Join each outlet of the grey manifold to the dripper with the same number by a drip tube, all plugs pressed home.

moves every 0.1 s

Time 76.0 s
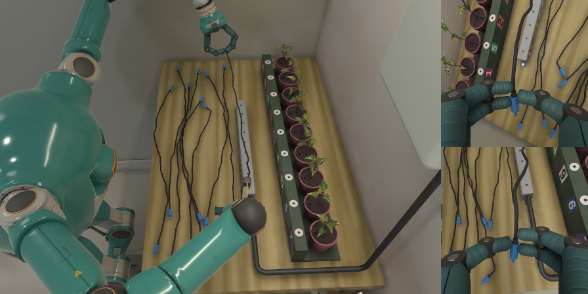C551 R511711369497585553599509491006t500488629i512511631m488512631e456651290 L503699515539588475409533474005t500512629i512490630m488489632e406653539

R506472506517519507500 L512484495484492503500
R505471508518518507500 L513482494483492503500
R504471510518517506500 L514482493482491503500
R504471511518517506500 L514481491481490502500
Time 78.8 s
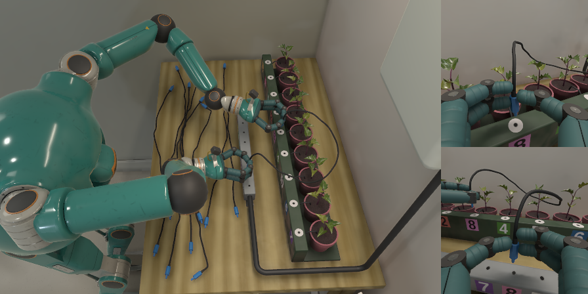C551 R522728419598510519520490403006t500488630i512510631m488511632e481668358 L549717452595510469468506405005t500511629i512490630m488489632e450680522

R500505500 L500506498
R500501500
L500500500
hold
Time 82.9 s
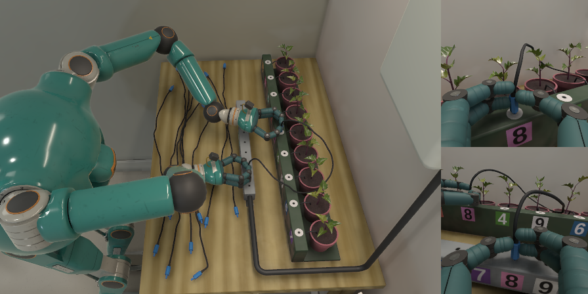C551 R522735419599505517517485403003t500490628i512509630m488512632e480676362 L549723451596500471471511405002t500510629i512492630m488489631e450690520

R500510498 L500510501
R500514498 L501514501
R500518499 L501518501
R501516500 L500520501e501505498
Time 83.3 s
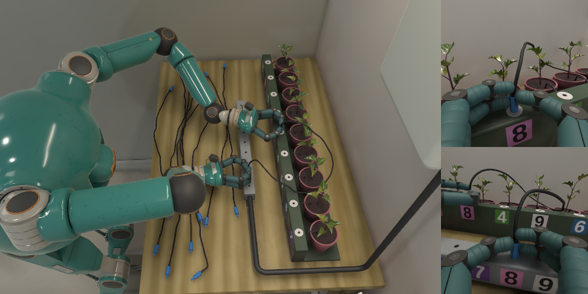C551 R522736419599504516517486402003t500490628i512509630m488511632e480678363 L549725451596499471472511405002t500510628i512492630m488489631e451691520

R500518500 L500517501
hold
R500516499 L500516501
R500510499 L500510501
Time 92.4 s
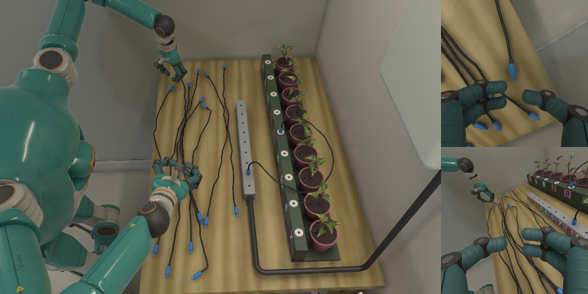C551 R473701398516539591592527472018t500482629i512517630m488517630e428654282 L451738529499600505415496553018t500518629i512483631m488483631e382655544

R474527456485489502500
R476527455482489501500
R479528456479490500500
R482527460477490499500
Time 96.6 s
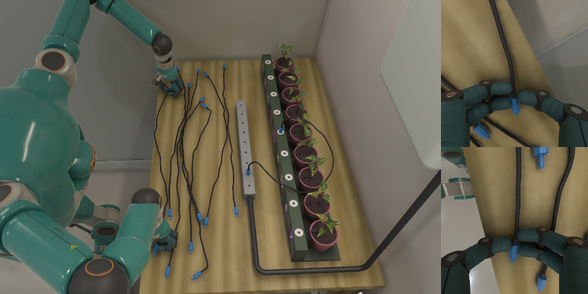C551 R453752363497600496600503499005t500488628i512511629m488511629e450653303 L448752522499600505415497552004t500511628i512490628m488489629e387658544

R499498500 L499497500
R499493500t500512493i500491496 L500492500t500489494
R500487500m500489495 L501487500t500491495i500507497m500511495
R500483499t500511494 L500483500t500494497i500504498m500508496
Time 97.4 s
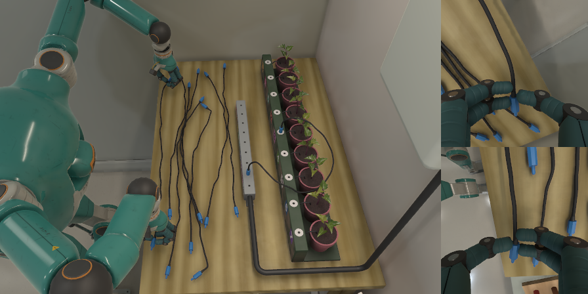C551 R453740363497600496600503499004t500489628i512510629m488511630e446647300 L448740522499600506415496552005t500511629i512490630m488489631e382655544

Rt500507496i500495497m500492496 L500500500t500497499m500505498
Rt500507497i500495498
Rt500506497m500493497 Lt500497499
hold
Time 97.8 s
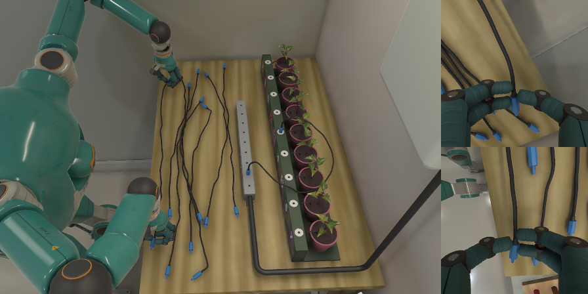C551 R453740363496600496600504499004t500489629i512510630m488511630e446647300 L448739522499600506414497552006t500512629i512490630m488489631e382655544

Ri500496498
Li500502499m500504498
Rt500506497m500494497
hold
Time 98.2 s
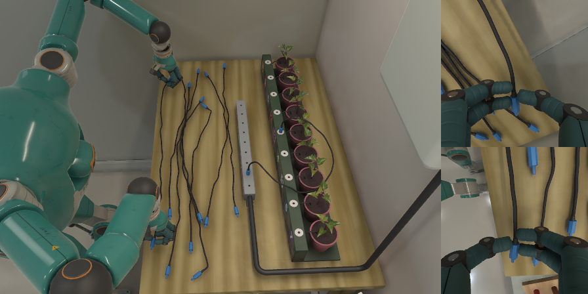C551 R453740363496600496600504499005t500489629i512510630m488511631e446647300 L448740522499600506414497552006t500512629i512489630m488489631e382655544

R501499500t500505497 L501499500
R505495500502502501500 L506494500498496501500
R510490500505505501500 L513487501497490502500
R516484500507507501500 L520481501495485503500
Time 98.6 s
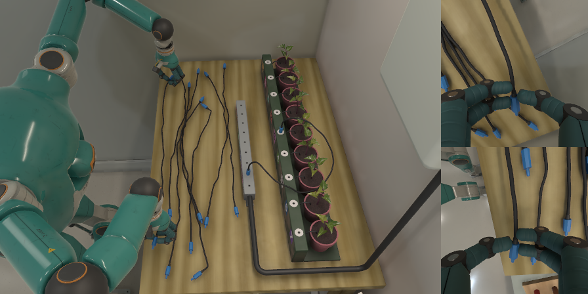C551 R455738363495600500600505496005t500488629i512510630m488511631e444646298 L450737522498600503411496546006t500512629i512489630m488489631e384655543

R521480500509508501500 L526476501494481503500
R524476500510510501500 L530472500493478503500
R526474500511511501500 L532469499492477503500
R527473500512511501500 L532469498491476503500
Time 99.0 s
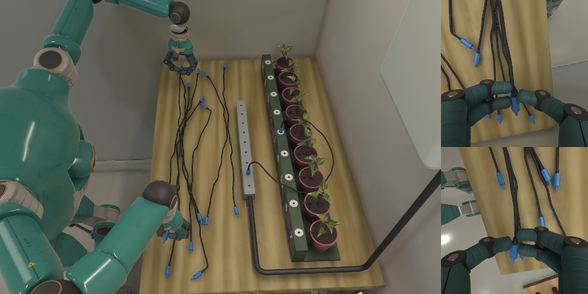C551 R465728363495599515598508482005t500488629i512510630m488511631e437646291 L463724522494599491401495516006t500512629i512489630m488489631e394656542

R527473500512511500500 L533470496491476502500e524496493
R528472500513512500500 L533469495491476501500
R528471500513512500500e490499493 L533469493491476501500
R529471500513512499500e491497495 L533470491491476501500t500496498i500503499m500505498
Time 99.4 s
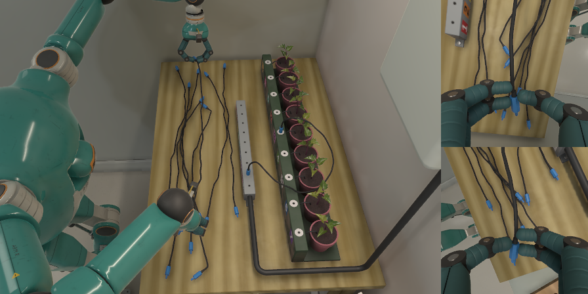C551 R477716364499594534593513467005t500488629i512510630m488511631e432646287 L477711519497597475402492480006t500512629i512489630m488489631e404654539

R530470500514513499500 L534470490490476500500m500505497
R531469500515513499500 L534470487490477498500
R532469501515513498500 L534470484489477497500t500495497i500504498m500506497
R533469501515513497500 L534471480488477497500
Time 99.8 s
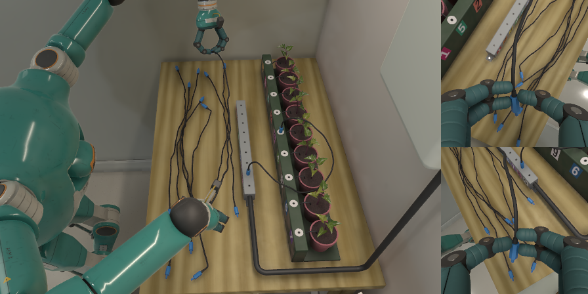C551 R492702364510584553586520453005t500488629i512510630m488511631e429647285 L493697513510592461415487448005t500512629i512490631m488489631e412653535

R535468501517513496500 L534471477487478496500
R537468501518514495500 L533473472487479494500
R539469501518515495500 L532475467486480492500
R539471501518514494500e502501501 L530479462484482490500e497497501
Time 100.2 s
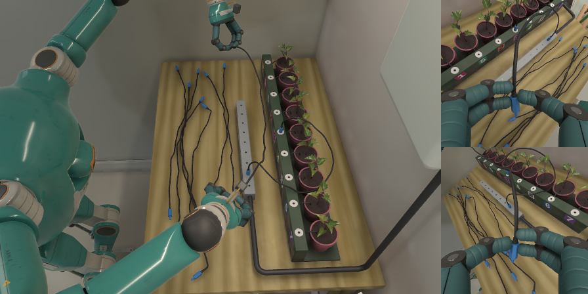C551 R509687365528567569576529442005t500488629i512510630m488511631e429648285 L508685500531581450435480427005t500512629i512490630m488489631e416652533

R540474502518514492500 L527484457483485488500
R541479501517514490500 L523490452482488486500
R540485500516514489500 L519497448481490484500
R539492501515513488500 L514505445482493483500
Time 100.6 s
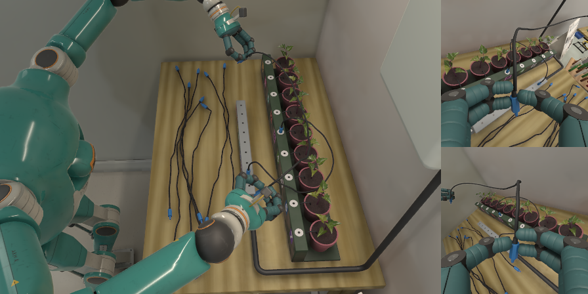C551 R527677365551543575567535435005t500488629i512510630m488511631e432650285 L519679479556557440445471422005t500512629i512490630m488489631e414654534

R537501501512513488500 L509514444483496482500e503513502
R534511500508513488500 L505524446485497482500e510519500
R531519500504513487500 L502531448489498482500
R527527499499514487500 L499537451493498483500
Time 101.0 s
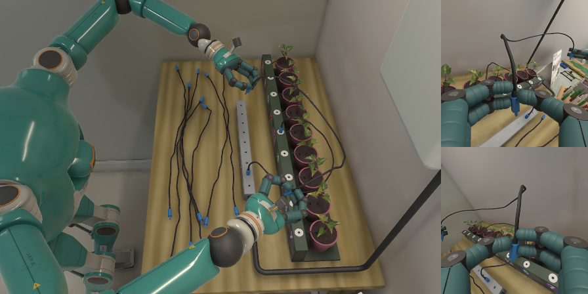C551 R543681365570522567560531427005t500488629i512510630m488511631e438659287 L522688455570527433440469426005t500512629i512490630m488489631e419662534

R522535499495515487500 L498541455496496484500
R517540500492516487500e517511513 L497544460501494484500
R513545500489516488500 L496548465505492484500
R510546500487516489500 L497547471508490485500
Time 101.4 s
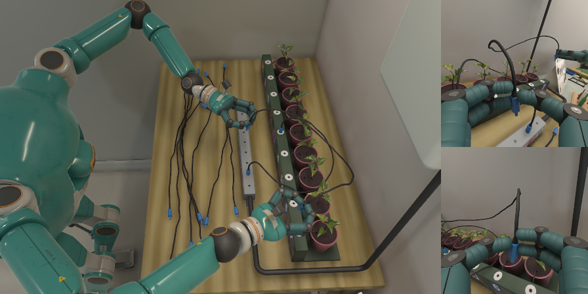C551 R551698364587515547546511412005t500488629i512510630m488511631e445664293 L521707437579509439441484421005t500512629i512490630m488489631e432671526

R507543501487516489500 L498544477510489487500
R504537501487514491500 L499537484510489489500
R502530500489511493500 L499530488508491491500
R501522500492508495500 L500521492506493493500
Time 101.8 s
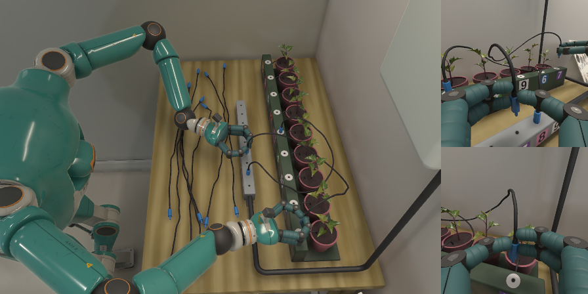C551 R553713364595510528529490405005t500488629i512510630m488511631e453671301 L520722429587503451451503413005t500512629i512490630m488489631e442684515

R501515500494506497500 L500514495505494495500
R500507500 L500507497
hold
R500500500
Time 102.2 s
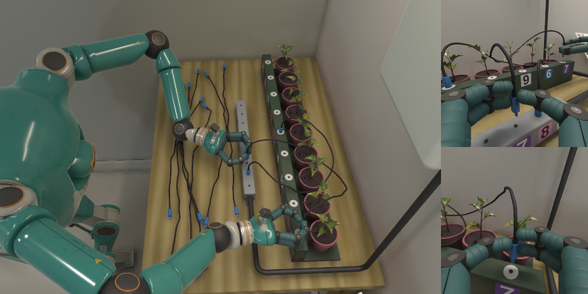C551 R553719364597508521522482404005t500488629i512510630m488511631e455674304 L520727427590500457457511410005t500512629i512490630m488489631e444688511

hold
hold
R499504499502500498500 L500505501503500503500
R498508499504500497500 L500510501505500506500
R498509499 L500510501504500505500
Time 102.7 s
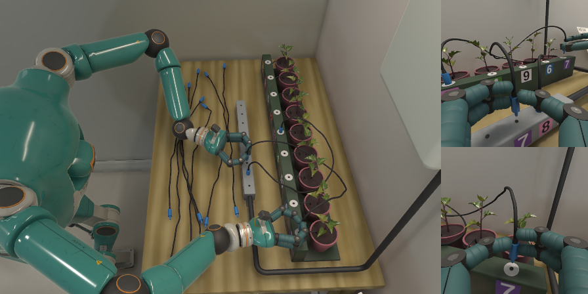C551 R553720364598506521522484404005t500488629i512510630m488511631e455676304 L520729428590504457457512410005t500512629i512490630m488489631e444686511

R500508500 L500509500
R501506501 L501507500
R502506501t500507496i500495497m500493496 L502505499t500493496i500505497m500507496
R503504500t500512493i500491495m500489494 L502504499t500488493i500509495m500511494
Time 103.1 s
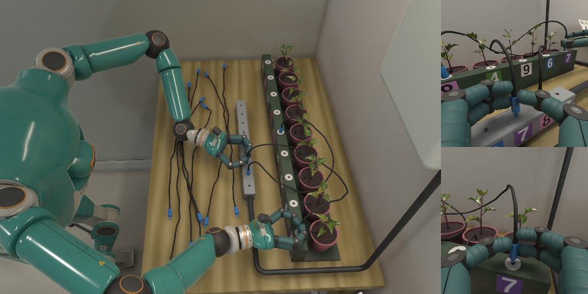C551 R553723364598504521522485404005t500488629i512510630m488511631e456679305 L521732428590507457457513411005t500512629i512490630m488489631e444687511

R502504500t500516490i500488493m500485492 L502505499t500484490i500512492m500515491
R500506500 L500509500i500513492
R499509500t500515490i500488493m500485492 L498512501
R499509500 L498513501
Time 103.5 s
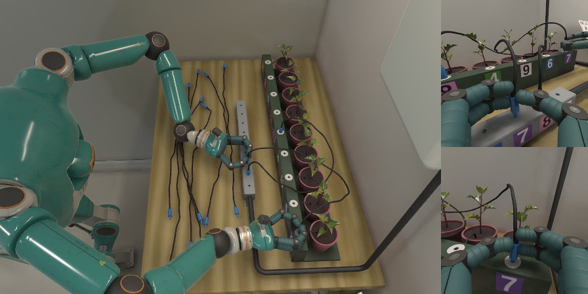C551 R553725364598504521521485404003t500490629i512509630m488511631e456680305 L521733427590506457457513411003t500510628i512491630m488489631e444688510

hold
hold
L499505501e501497500
L500498500
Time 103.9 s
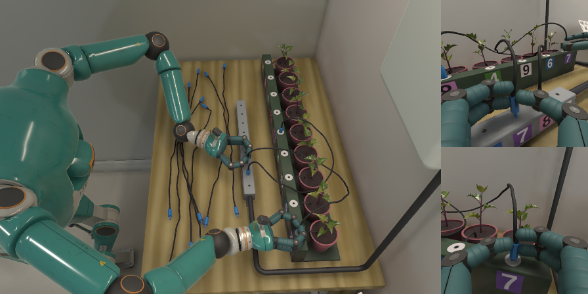C551 R553725364598504521521485403003t500490629i512509630m488511631e456680305 L521733427590506457457513411003t500510628i512491630m488489631e445688510

L501497500
R500506500
L501500499t500486491i500511493m500515492
L502503499t500490494i500508495m500512494
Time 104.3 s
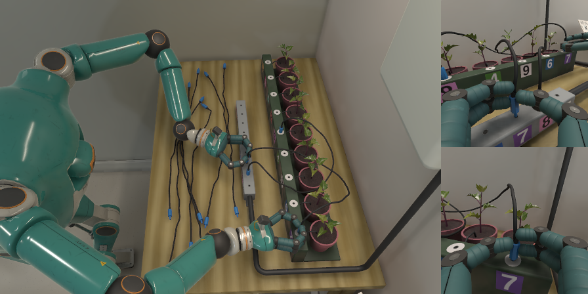C551 R553725364598504521521485404003t500490629i512509630m488511631e456680305 L521732427590508457457513411002t500510628i512491630m488489631e445687510

L503504499
L503504499
L501507499
L499511500t500488492i500510493m500514492
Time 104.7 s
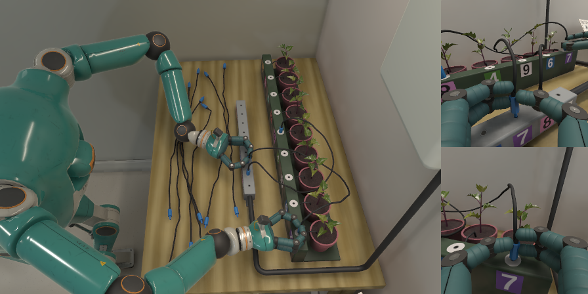C551 R553725364598504521521485404003t500490629i512509630m488511631e456680305 L522733427590507457457513411003t500510628i512491631m488489631e445688510

Lt500486491i500512492m500515491
Lt500485490i500513492m500516491
hold
hold
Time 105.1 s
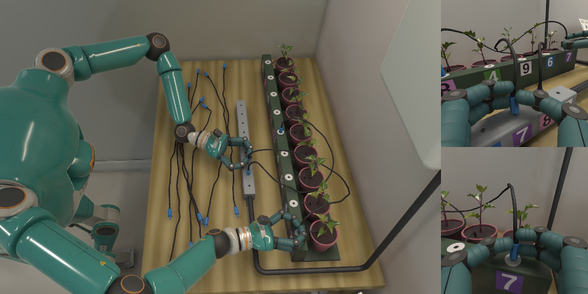C551 R553725364598504521521485404003t500490629i512509630m488511631e456680305 L522734427590507457457513411002t500510628i512491631m488489631e445689510

R500508500 L498509502
R500510500 L497511502
R500514500 L497515502
R500518500 L498519501
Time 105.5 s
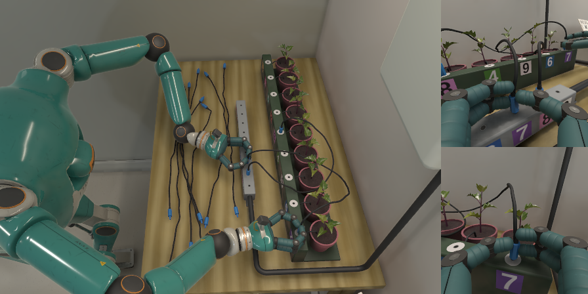C551 R553725364598503521521485403003t500490629i512509630m488511631e456681306 L521734427590506457457513411003t500510628i512491631m488489632e445690510

R500519500 L498520501
R501517499 L499518501
L500518501
R501516499 L500517501
